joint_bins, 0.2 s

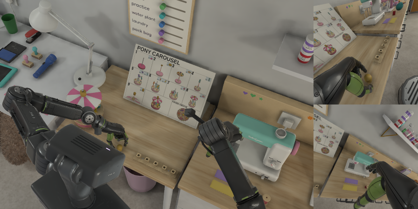R joints 109 38 -75 106 -103 98 -115, 484 -129 361, 0 0 -100, 100 0 0, 96, tips 15 -12 123, 21 106 124, 4 106 125, -13 107 122, -28 104 102. L joints 70 83 -108 113 99 -18 -4, 361 288 -12, -14 -33 -93, -92 39 0, 25, tips 16 -19 124, 15 -75 126, 7 -43 74, -10 -40 66, -22 -39 59. Torso joints 356. Base. Camera -112 -392 1329, 45 43 -78, 72 -70 3

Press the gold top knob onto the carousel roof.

128 128 128 128 128 128 128 255 128 128 128 128 128 128 128 128 128 128 128 128 128 128 128 128 128 128 128 128 128 128 54 127 124 128 128 133 128 128 128 128 128 128 128 128 128 128 128 128 128 128
